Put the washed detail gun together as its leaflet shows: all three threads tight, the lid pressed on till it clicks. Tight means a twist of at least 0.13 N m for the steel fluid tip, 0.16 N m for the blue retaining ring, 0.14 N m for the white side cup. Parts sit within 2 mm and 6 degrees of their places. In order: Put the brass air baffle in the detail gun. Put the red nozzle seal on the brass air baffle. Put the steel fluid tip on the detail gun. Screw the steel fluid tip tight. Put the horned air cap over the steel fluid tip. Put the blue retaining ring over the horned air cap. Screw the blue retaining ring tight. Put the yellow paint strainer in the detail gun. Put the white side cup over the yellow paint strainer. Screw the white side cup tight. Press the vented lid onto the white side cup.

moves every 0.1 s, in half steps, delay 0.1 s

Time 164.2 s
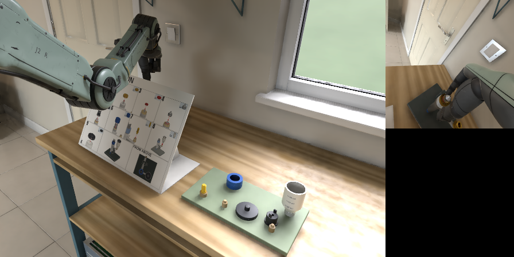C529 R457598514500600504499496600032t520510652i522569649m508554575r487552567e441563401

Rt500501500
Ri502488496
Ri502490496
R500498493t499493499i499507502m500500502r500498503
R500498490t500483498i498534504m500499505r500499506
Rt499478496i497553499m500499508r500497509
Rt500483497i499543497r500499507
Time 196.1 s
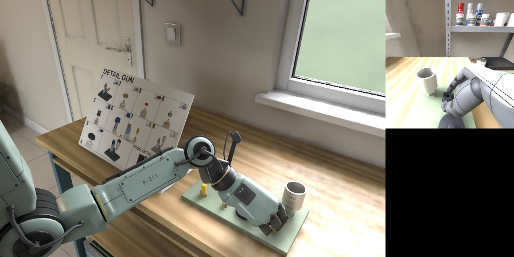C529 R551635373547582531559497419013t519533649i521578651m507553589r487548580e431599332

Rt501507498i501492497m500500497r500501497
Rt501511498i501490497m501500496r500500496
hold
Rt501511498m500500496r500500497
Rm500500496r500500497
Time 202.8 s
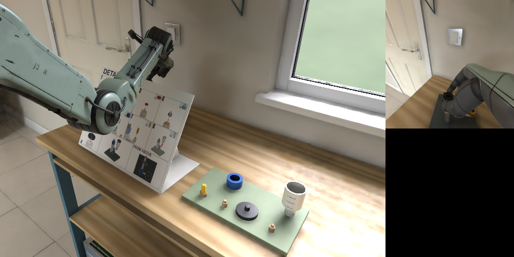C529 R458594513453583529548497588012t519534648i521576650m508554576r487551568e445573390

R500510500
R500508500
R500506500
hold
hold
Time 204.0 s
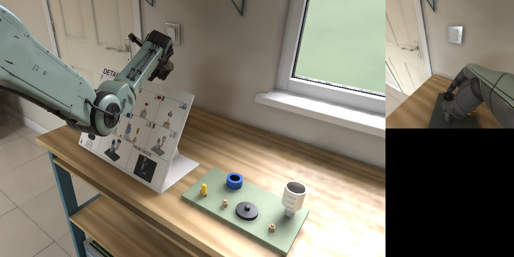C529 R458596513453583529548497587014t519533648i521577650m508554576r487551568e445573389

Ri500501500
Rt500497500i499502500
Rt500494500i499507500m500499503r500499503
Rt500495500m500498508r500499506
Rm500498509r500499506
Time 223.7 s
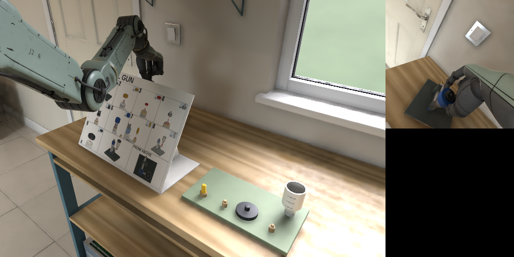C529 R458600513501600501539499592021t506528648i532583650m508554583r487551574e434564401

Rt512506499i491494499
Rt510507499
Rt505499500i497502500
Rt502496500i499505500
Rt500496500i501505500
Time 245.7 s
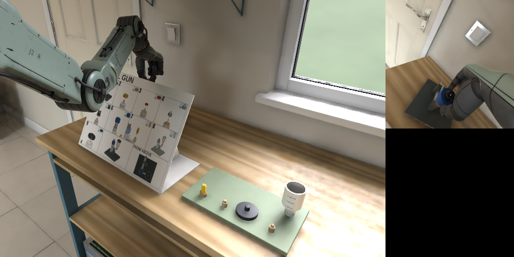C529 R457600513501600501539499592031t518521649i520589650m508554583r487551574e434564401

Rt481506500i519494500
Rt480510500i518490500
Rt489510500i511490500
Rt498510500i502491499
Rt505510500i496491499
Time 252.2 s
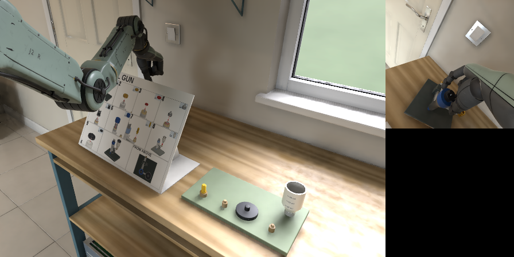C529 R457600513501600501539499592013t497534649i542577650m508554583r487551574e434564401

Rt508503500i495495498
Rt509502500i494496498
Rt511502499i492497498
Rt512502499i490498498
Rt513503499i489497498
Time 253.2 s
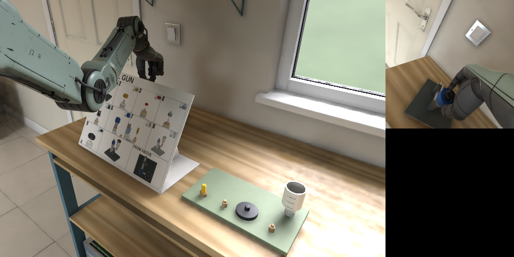C529 R458600513501600501539499592026t517524649i521585650m508554583r487551574e434565401

Rt500496500i501505500
Rt493498500i507502500
Rt484503500i515497500
Rt480508500i520492500
Rt483510500i516490500
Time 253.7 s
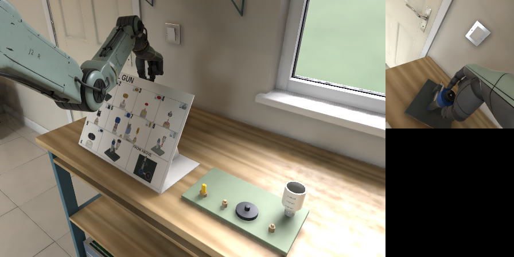C529 R457600513501600501539499592031t510521649i528589650m508554583r487551574e434564401

Rt493510499i507491499
Rt502510500i499491499
Rt507510500i495491499
Rt507505500i495493499
Rt507504500i495495499
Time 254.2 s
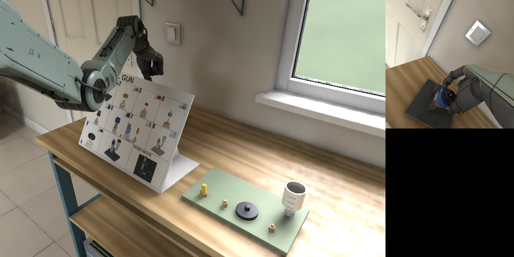C529 R457600513501600501539499592012t497534649i542577650m508554583r487551574e434564401

Rt508503500i494496498
Rt510502500i492497498
Rt512502499i491497498
Rt514502499i490497498
Rt514503499i490496498
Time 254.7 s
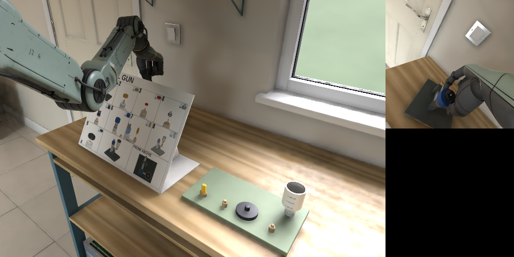C529 R458600513501600501539499592019t503530648i535581650m508554583r487551574e434564401

Rt513505499i490495499
Rt511507499i493494499
Rt505500500i495501500
Rt503497500i498503500
Rt501496500i499505500
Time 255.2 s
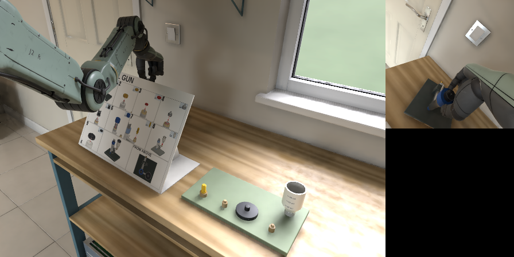C529 R458600513501600501539499592027t518524649i521586650m508554583r487551574e434565401

Rt497497500i504503500
Rt488500500i512500500
Rt481506500i519494500
Rt480510500i519490500
Rt488510500i511490500
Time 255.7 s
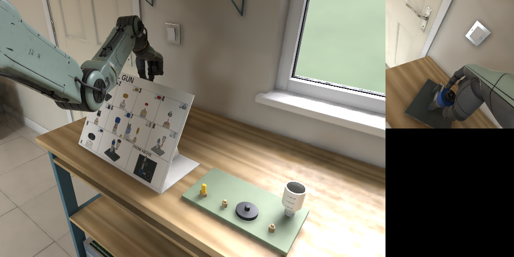C529 R457600513501600501539499592027t503524649i537586650m508554583r487551574e434564401

Rt498510499i501491499
Rt505510500i495491499
Rt507509500i495492499
Rt507504501i495494499
Rt508503500i495496498
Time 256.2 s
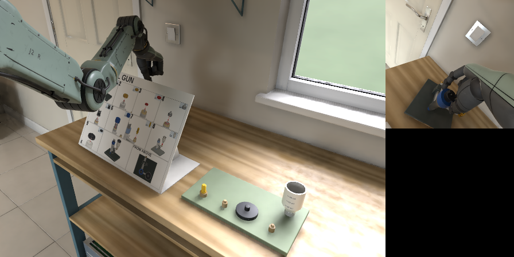C529 R457600513501600501539499592011t497535648i542576650m508554583r487551574e434564401

Rt510502500i493497498
Rt511501499i491497498
Rt513502499i490497498
Rt513503499i489496498
Rt513505499i490495499
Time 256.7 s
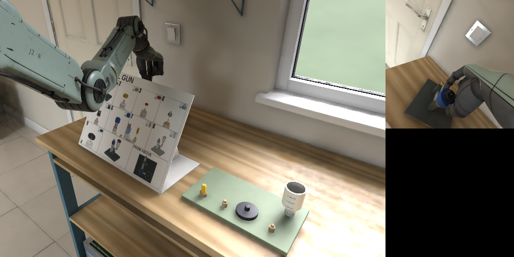C529 R458600513501600501539499592022t507527648i531583650m508554583r487551574e434564401

Rt512506499i492494499
Rt509507499i495493499
Rt504498500i497502500
Rt501496500i499505500
Rt499496500i502505500
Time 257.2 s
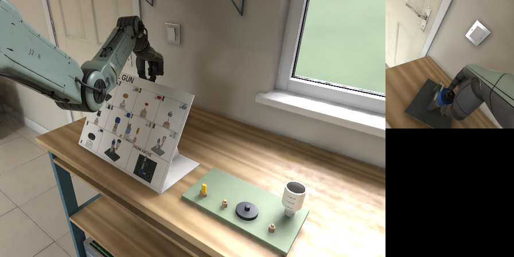C529 R458600513501600501539499592027t518524649i520585650m508554583r487551574e434565401

Rt492499500i509502500
Rt483504500i516496500
Rt479509500i519491500
Rt485511499i514490499
Rt495510499i506491499
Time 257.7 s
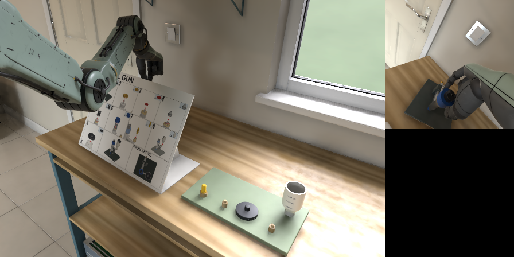C529 R457600513501600501539499592027t501524649i537585650m508554583r487551574e434564401

Rt503510500i498491499
Rt506509500i494491499
Rt507505500i495494499
Rt507504500i495495499
Rt509502500i494496498
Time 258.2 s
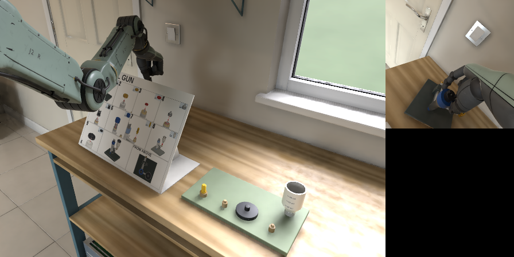C529 R457600513501600501539499592012t497534648i541577650m508554583r487551574e434564401

Rt510502500i492497498
Rt512502499i490498498
Rt514503499i490497498
Rt514504499i490496499
Rt513505499i491495499
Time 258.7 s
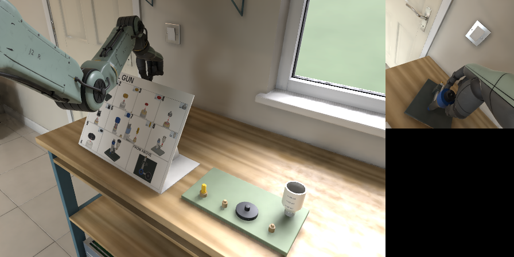C529 R458600513501600501539499592022t507527648i531583650m508554583r487551574e434564401

Rt512507499i493494499
Rt507499500i496501500
R500500500500502500500t505496500i498504500
Rt502496500i499505500
Rt495498500i505503500
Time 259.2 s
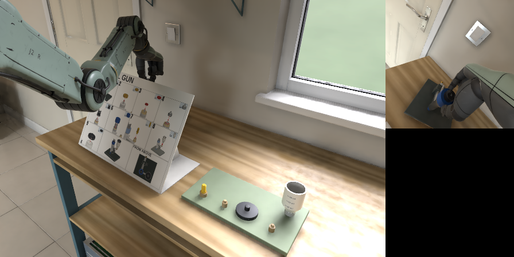C529 R458600513501600501539499592030t518522648i521588650m508554583r487551574e434564401

Rt486502500i514498500
Rt480507500i519493500
Rt482510500i518490500
Rt491510500i509491499
Rt500510500i500491499
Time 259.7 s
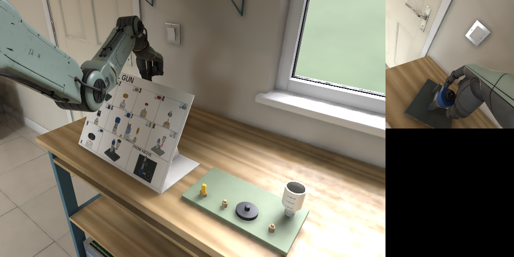C529 R457600513501600501540499592023t498526649i541583650m508554583r487551574e434564401

Rt506510500i495491499
Rt508506500i495493499
Ri495494499
Rt508503500i494496498
Rt510502500i492497498
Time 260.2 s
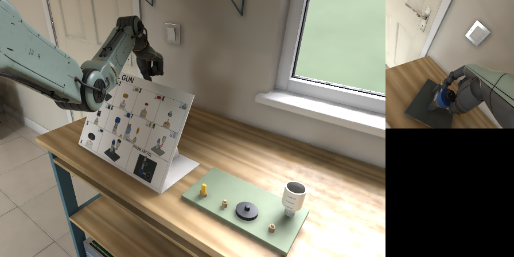C529 R458600513501600501540499592012t498534648i541577650m508554583r487551574e434564401

Rt513501500i491498498
Rt515500500i490497499
Rt517501500i490497499
Rt517502500i490496499
Rt516504500i491495499
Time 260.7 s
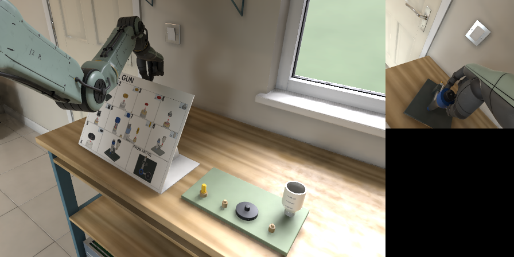C529 R458600513501600501539499592021t505528647i528583650m508554583r487551574e435564401

Rt512497501i494502500
Rt507496500i497503499
Rt505495500i499505499
Rt500497500i503503500
Rt490500500i511501500
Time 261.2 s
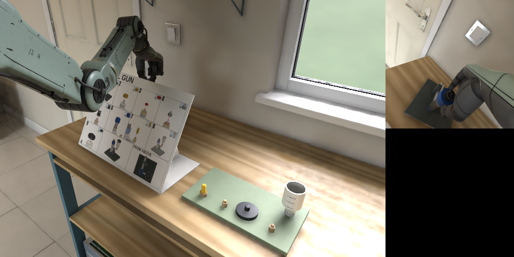C529 R457600513501600501539499592031t518522648i520589649m508554583r487551574e434564401

Rt482505500i518495500
Rt479509500i519491500
Rt486510500i512490500
Rt496510500i503491500
Rt505510500i497491499
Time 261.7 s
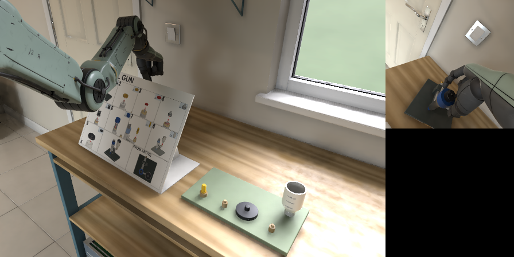C529 R457600513501600501540499592021t495528649i543581650m508554583r487551574e434564401

Rt507509500i494492499
Rt507505500i495494499
Rt507504500
Rt508503500i496495498
Rt508503500i494496498
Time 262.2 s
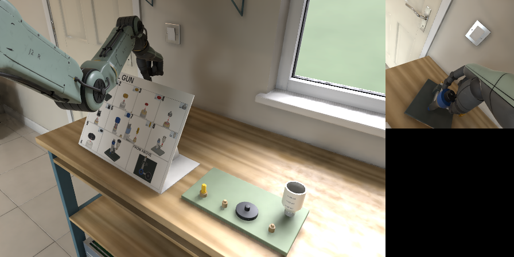C529 R457600513501600501540499592012t497534648i541577650m508554583r487551574e434564401

Rt509502500i493497498
Rt511502501i493497499
Rt512502501i494497499
Ri494496499
Rt510503500
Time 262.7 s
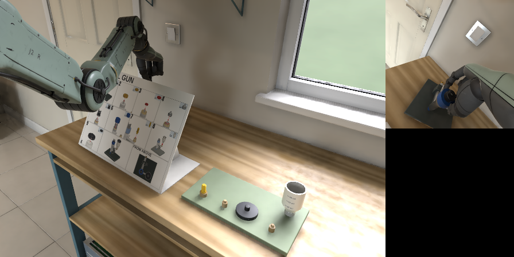C529 R458600513501600501539499592017t501531648i535581650m508554583r487551574e434564401

Rt507502500i497495499
Rt504497500i499500499
Rt502493501i501505500
Rt503494501i501505500
Rt505495501i497505500
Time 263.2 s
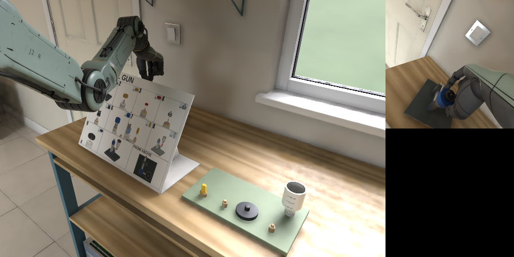C529 R458600513501600501539499592023t504527648i532584650m508554583r487551574e434564401

Rt509496500i493504500
Rt511497500i490503500
Rt499500500i501500500
Rt499501500i501500500m500500502r500499502
Rt504500500i496501500m500499505r500498505
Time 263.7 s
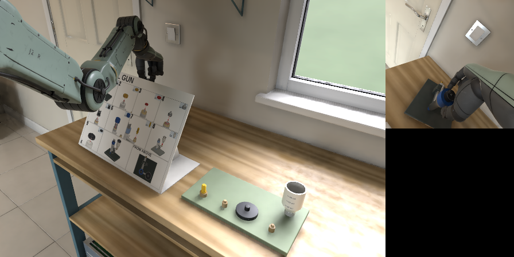C529 R457600513501600501540499592032t514521649i525590650m508554583r487551574e434564401

Rt508500500i493502500m500499506r500498505
R500494500t506497500i495504500
R500474500i498503500
R500458500
R500454497
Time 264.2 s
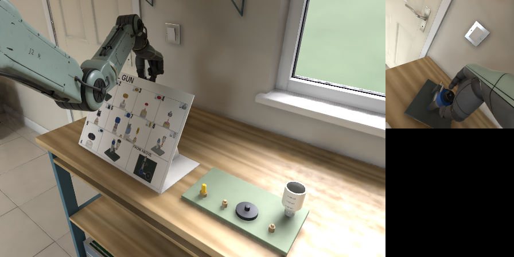C529 R458596513501600501540498592035t520519649i520594650m508553590r487548579e434563402

R500464497
R500480500
hold
hold
R500488497509504498500t500502500
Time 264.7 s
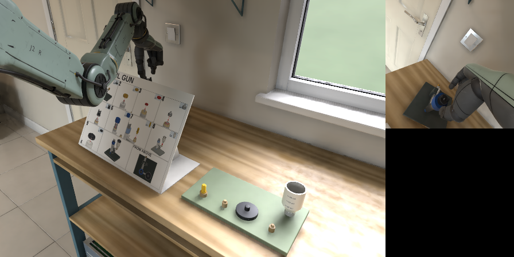C529 R457590513501600501540499592035t520519649i520594650m508553590r487548579e435562403

R501474494519508496500t500505500i500496500
R500458487522510496500t500508500i500493500
R505442479522510496500t500510500i500490500
R513428463522512493500t500510500i500489500
R520422446521512495500t500502499i500497499m500500499
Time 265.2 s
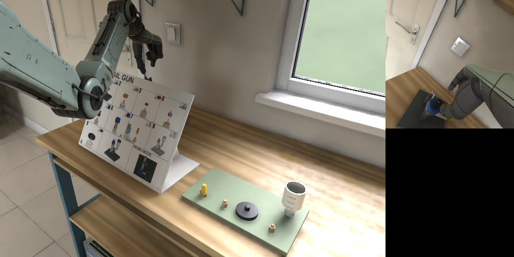C529 R458581511504598517546483587024t520527649i520587650m508553590r487548579e433569397

R528426430521512495500t500499500i500499500m500499500
R535438417521512495500t500501500i500498500m500500501
R539452409519512496500t500501500i500499500m499500500
R541464405518512494500t501507499i501493499m500500497r500500498
R545474402517512493500t500502500i500498500m500501500r500500501
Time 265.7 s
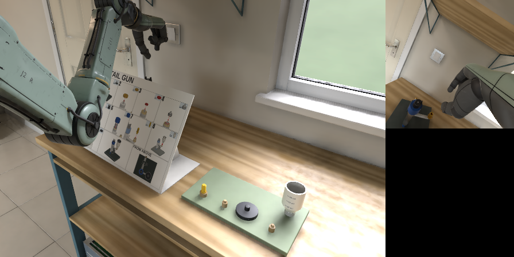C529 R466562492513592537554463576017t520531649i520581650m508552590r487548579e433580384

R546482401517512493500t500502500i500498500r500500501
R549492401516512495500t500506499i500494499m500500498r500500498
R551498400515512494500t500499500i499500500m500500501r500501500
R551506400514512495500t499498501i499502501r500500501
R550512403512512496500m500500502
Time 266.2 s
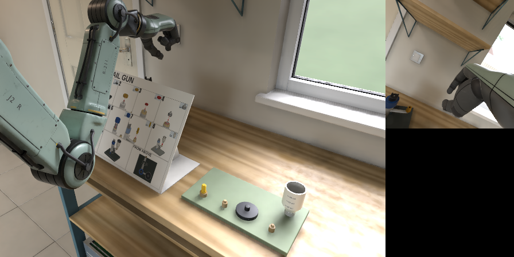C529 R479557466523584550559447562008t520537648i521575649m508552588r487549578e434592363

R550518403509512498500
R550522403506514501500
R550526406505514504500
R549532409502512506500
R545540409500512510500
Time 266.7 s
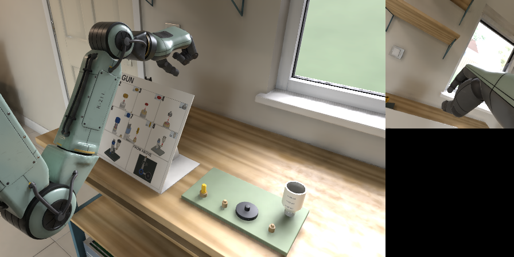C529 R493561439529579554565442549014t519533649i520579650m508552590r487548580e430599340

R543544411498512511500
R541548415498514514500
R540556416497514517500
R534564418496512518500
R529568421496512518500
